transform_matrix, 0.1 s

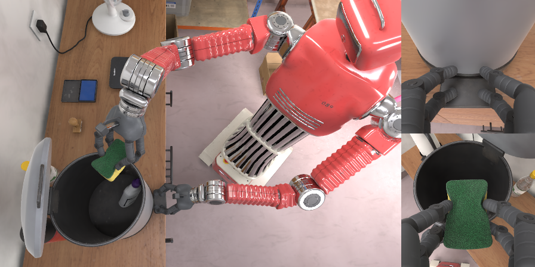R 710 -283 413, 61 10 -79, 9 -99 -6, 41, tips 18 -28 147, 18 29 147, -18 30 147, -18 -30 147. L 702 -154 43, 62 -56 -55, -67 -74 0, 30, tips 18 23 147, 18 -23 147, -18 -23 146, -18 23 146. Camera 731 -63 1065, -31 -15 -94, -67 73 11
right matrix: 0.791 0.086 0.606 0.710 0.028 -0.994 0.104 -0.283 0.611 -0.065 -0.789 0.413; gripper: 0.041; thumb: 0.018 -0.028 0.147; index: 0.018 0.029 0.147; middle: -0.018 0.030 0.147; ring: -0.018 -0.030 0.147
left matrix: 0.407 -0.673 0.618 0.702 -0.372 -0.740 -0.561 -0.154 0.834 -0.002 -0.551 0.043; gripper: 0.030; thumb: 0.018 0.023 0.147; index: 0.018 -0.023 0.147; middle: -0.018 -0.023 0.146; ring: -0.018 0.023 0.146

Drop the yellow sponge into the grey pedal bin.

right matrix: 0.818 0.089 0.568 0.748 0.057 -0.996 0.074 -0.263 0.572 -0.028 -0.820 0.411; gripper: 0.026; thumb: 0.018 -0.025 0.146; index: 0.018 0.024 0.146; middle: -0.018 0.025 0.146; ring: -0.018 -0.025 0.146
left matrix: 0.415 -0.671 0.614 0.702 -0.376 -0.742 -0.555 -0.153 0.828 -0.001 -0.561 0.035; middle: -0.018 -0.025 0.147; ring: -0.018 0.027 0.148
